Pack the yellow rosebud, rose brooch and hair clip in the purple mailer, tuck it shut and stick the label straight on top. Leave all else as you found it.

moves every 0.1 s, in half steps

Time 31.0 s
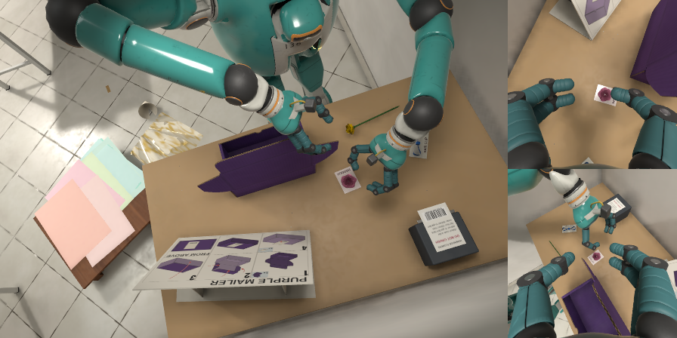C569 R507671327566574487476505403052t500464645i512534646m488534646e403598356 L532717312456584469447503584047t500533632i512469630m488469630e575677403

L527570540508532487500i500499500m500499500
L517566539508532487500
L507558534508528487500e493504500
L498544528506522488500
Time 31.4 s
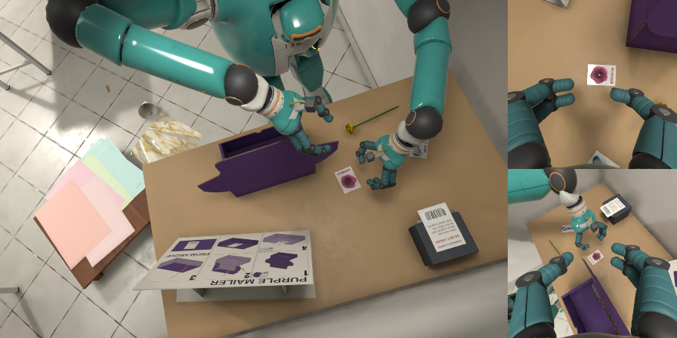C569 R507671327566574488476505403055t500463645i512535646m488535646e403599356 L536731321458590484467501594047t500533630i512469630m488469630e575680404

R500500500 L491528518506516491500
L491520511505510494500
L493506505502506496500
hold
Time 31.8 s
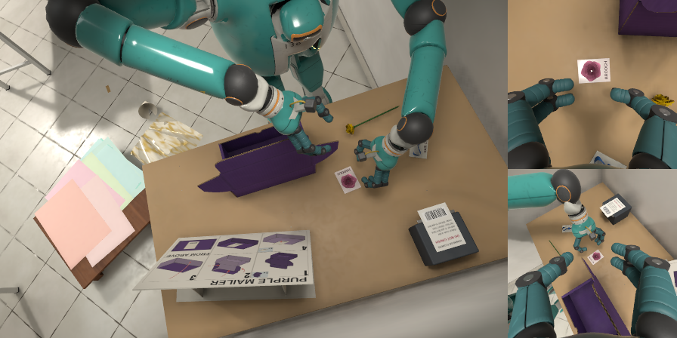C569 R507671327566574488476505403055t500463645i512535646m488535646e403598356 L535735324462592491476500597047t500533630i512468630m488468630e573680403

L500500500
hold
hold
L496504498501500497500
L492508498502500492500
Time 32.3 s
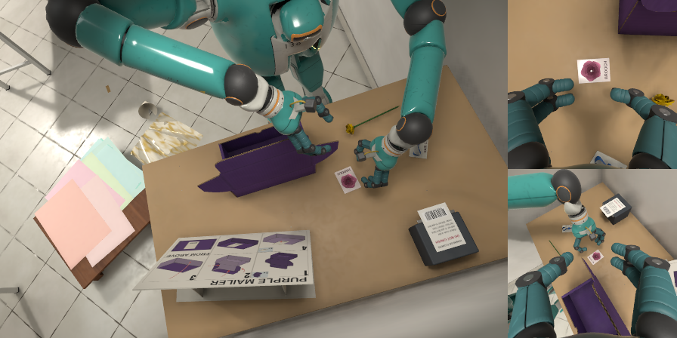C569 R507671327566574488476505403055t500463645i512535646m488535646e403598356 L535736324463592491476500597047t500533630i512468630m488468630e572679402

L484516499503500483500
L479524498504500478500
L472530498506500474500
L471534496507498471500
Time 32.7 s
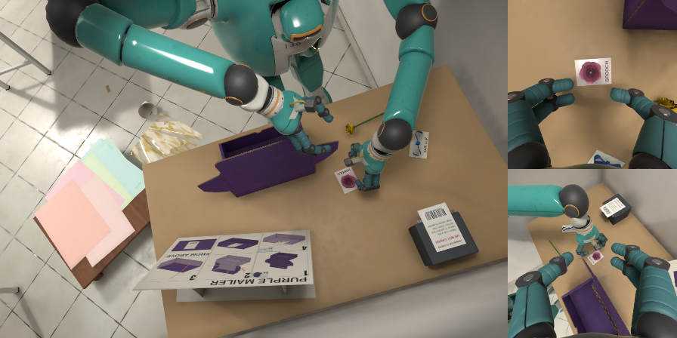C569 R507671327566574488476505403055t500463645i512535646m488535646e403598356 L531741324477597494476500597047t500533630i512468630m488468630e566678398

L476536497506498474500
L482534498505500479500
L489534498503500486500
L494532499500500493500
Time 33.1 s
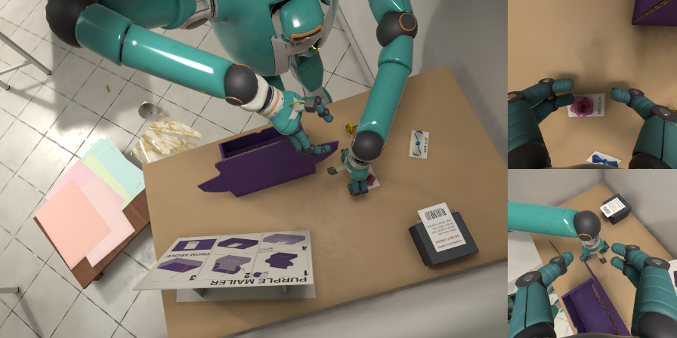C569 R507671327566574487476505403055t500463645i512535646m488535646e403598356 L527748323492600498476500597047t500533630i512468630m488468630e554678394

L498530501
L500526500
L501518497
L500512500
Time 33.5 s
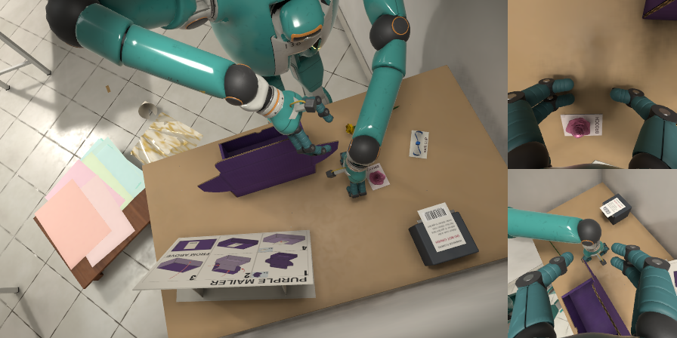C569 R507671327566574488476505403055t500463645i512535646m488535646e403598356 L527754323493600498476500597047t500533630i512468630m488468630e551679394

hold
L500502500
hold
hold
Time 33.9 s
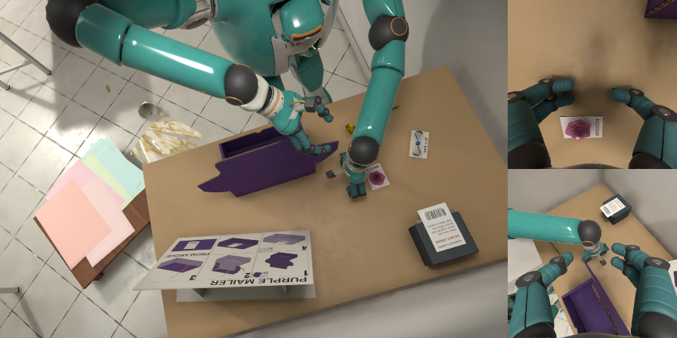C569 R507671327566574488476505403055t500463645i512535646m488535646e403598356 L527754323493600498476500597047t500533630i512468630m488468630e551680394

R494490502499500498500 L503492501
R487478502495498496500 L507482503
R475464505490498492500 L512470504500498500500
R464458511487498492500 L513464505498496501500
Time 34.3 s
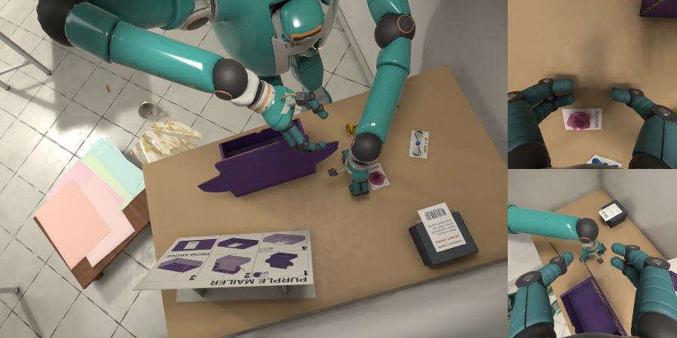C569 R503665327569570485477501403055t500463645i512535646m488535646e397599359 L528750323493600498475500597047t500533630i512468630m488468630e554679395

R457458515486498490500 L516462506493490505500
R456468518485496493500 L518466509490484507500e562498520
R468484517489498495500 L517474507488478511500e563504527
R480496514493500497500 L515480507486474512500
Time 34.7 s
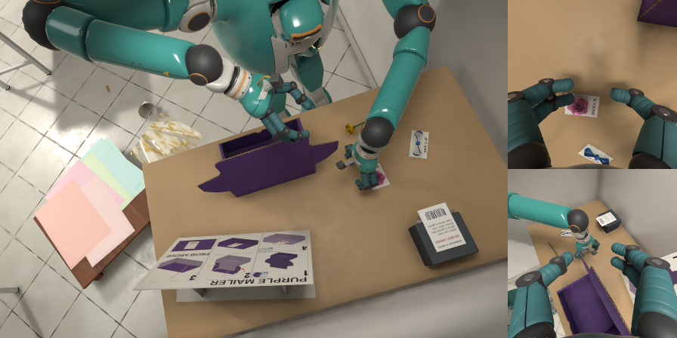C569 R495660331573565480478494403055t500463645i512535646m488535646e383606363 L532743325488599488462506592047t500533630i512468630m488468630e566679399

R490504507 L514490510486470512500
L513488508485470510500
L511492509488468511500
L510492508488468511500
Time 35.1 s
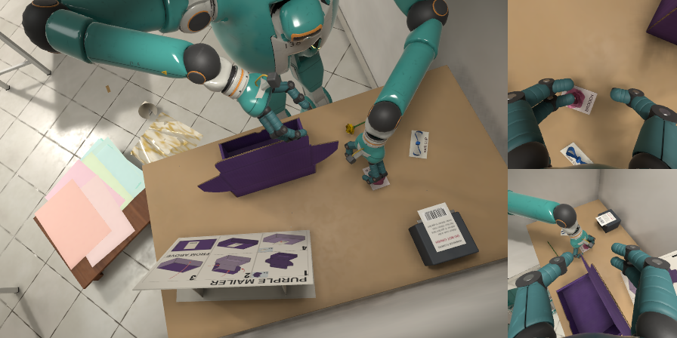C569 R494660331573565479478493403055t500463645i512535646m488535646e381608364 L534741326485596475441511580047t500533630i512468630m488468630e576683407

L512494506490468510500
L513496508491468508500
L513498508492466510500
L513498508492466510500
